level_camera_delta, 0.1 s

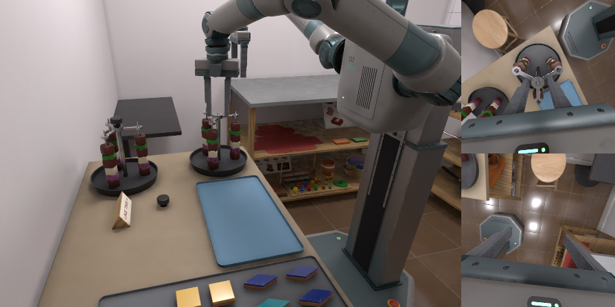R 36 260 1332, 0 100 0, -25 0 97, 128. L -39 310 926, 0 100 0, 99 0 -14, 45. Base. Camera 496, 0 44 90, 100 -1 0

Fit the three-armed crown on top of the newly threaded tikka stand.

R500500500 L500492500500500500500 B500500500
